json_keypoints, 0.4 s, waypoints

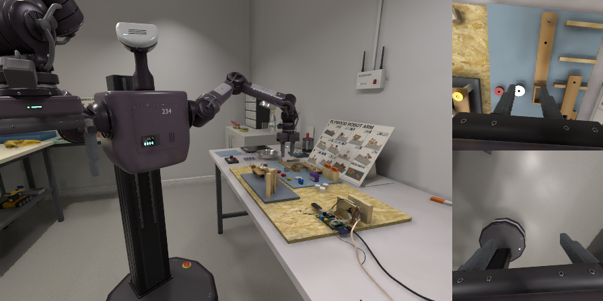R 425 -322 298, 0 0 -100, 0 -100 0, 110. L 214 686 103, 0 -1 -100, 50 87 -1, 41. Base. Camera 847 -339 410, -72 66 -23, 68 73 -3
{"right": {"points": [425.5, -322.4, 418.3, 425.3, -257.4, 298.3, 425.3, -387.4, 298.3]}, "left": {"points": [214.1, 686.5, 223.0, 228.8, 712.2, 102.7, 198.5, 659.3, 103.2]}, "base": [0.0, 0.0, 0.000]}

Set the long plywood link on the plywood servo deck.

{"right": {"points": [425.3, -322.5, 418.3, 425.3, -257.4, 298.3, 425.2, -387.4, 298.2]}, "left": {"points": [216.9, 720.6, 213.8, 231.8, 747.0, 93.8, 201.5, 694.2, 93.9]}, "base": [0.0, -0.1, 0.000]}
